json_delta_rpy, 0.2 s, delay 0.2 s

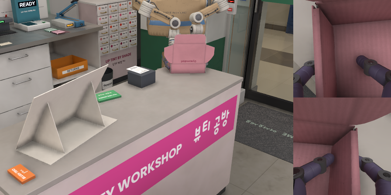R 538 -90 27, 67 -11 -74, -2 -99 13, 23, tips 0 -20 145, 0 19 146. L 507 91 22, 38 7 -92, -4 -100 -9, 45, tips 0 31 146, 0 -31 147. Base. Camera 2619 -375 775, -91 6 -41, 6 100 0

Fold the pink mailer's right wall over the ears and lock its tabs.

{"right": {"grip": 0.14, "thumb": {"thumb_x": 0.0, "thumb_y": 2.9, "thumb_z": -0.7}, "index": {"index_x": 0.0, "index_y": -4.6, "index_z": -2.3}}, "left": {"grip": 0.39}}
